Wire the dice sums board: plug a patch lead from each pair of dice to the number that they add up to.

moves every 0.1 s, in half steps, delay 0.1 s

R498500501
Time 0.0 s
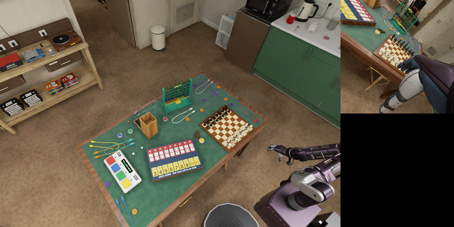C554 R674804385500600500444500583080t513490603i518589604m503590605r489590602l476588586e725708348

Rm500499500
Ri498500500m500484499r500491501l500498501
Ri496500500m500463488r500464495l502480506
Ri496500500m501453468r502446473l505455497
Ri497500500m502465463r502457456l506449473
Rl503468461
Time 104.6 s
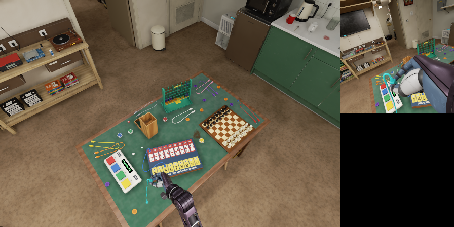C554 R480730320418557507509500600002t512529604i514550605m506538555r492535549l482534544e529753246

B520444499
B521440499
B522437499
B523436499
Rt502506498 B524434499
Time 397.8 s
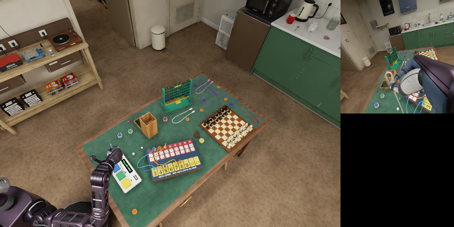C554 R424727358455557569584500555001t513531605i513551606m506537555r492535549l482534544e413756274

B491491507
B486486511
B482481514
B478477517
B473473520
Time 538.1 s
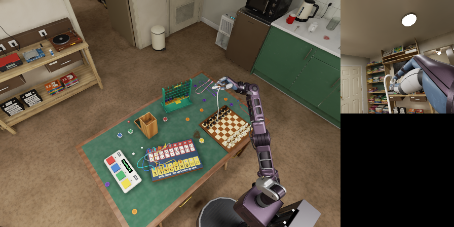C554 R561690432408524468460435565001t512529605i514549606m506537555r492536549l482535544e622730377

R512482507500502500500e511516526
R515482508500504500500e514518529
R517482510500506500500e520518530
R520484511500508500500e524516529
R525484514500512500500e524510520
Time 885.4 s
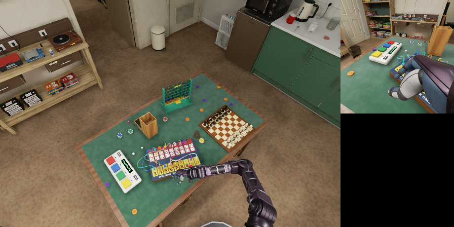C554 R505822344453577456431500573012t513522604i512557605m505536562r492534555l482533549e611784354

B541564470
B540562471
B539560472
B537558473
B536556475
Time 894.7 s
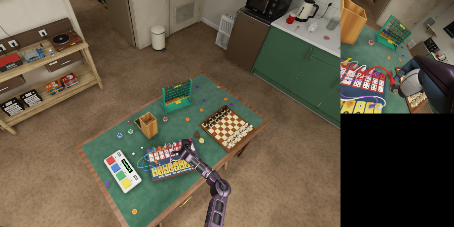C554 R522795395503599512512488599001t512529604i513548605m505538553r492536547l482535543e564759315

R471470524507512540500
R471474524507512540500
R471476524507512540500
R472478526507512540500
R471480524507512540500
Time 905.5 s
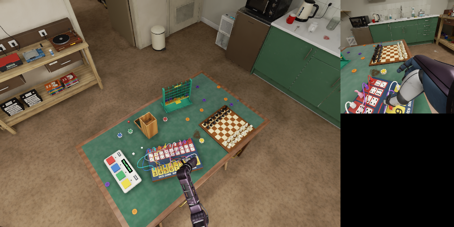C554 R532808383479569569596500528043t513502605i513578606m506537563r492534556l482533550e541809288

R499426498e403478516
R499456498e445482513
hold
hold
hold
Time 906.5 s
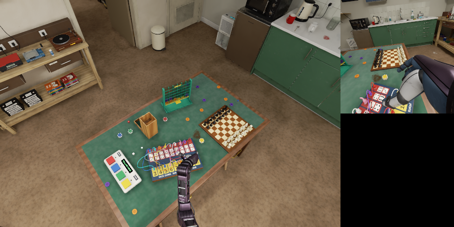C554 R532796383480569569596500527045t513500605i513579605m506537563r492534556l482533550e521806290

hold
hold
hold
hold
hold
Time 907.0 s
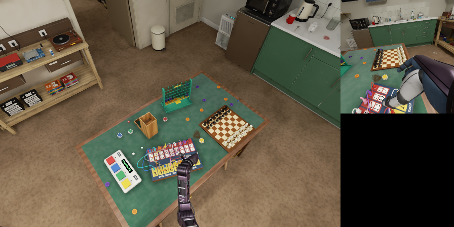C554 R532796383480569569596500527045t513500605i513579605m506537563r492534556l482533550e521806290

done
